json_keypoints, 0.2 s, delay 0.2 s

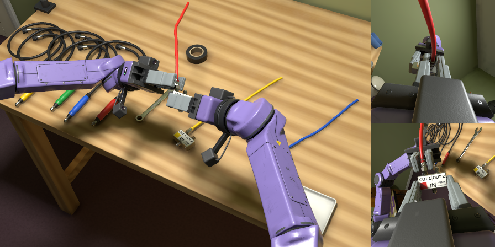R 575 47 1053, 4 91 -41, 61 -35 -71, 54. L 599 91 1072, 6 -92 39, -59 29 76, 17. Camera 91 -438 1865, 43 44 -79, 63 -77 -8
{"right": {"points": [569.9, -62.6, 1103.1, 552.2, 59.5, 1079.6, 597.3, 33.6, 1027.1]}, "left": {"points": [592.5, 201.4, 1024.7, 588.7, 96.6, 1085.8, 610.2, 86.1, 1058.2]}}

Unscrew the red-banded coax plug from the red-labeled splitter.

{"right": {"points": [569.7, -62.6, 1103.1, 555.1, 57.8, 1076.3, 594.3, 35.4, 1030.8]}, "left": {"points": [590.5, 201.1, 1024.8, 591.0, 94.4, 1081.4, 607.0, 86.8, 1060.2]}}
